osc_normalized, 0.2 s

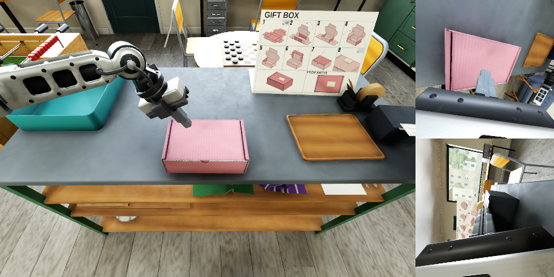R 466 -668 922, 99 -15 -4, -10 -37 -93, 0. L 465 57 976, 4 -47 -88, -3 -88 47, 0. Base. Head 0 52. Camera 116 -2 1345, 62 0 -78, 0 -100 0

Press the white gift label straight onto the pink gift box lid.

[-0.017, 0.054, 0.073, -0.052, 0.012, -0.003, 1.00, 0.000, 0.000, 0.000, 0.000, 0.000, 0.000, 1.00, 0.000, 0.000, 0.000, 0.000, 0.000]
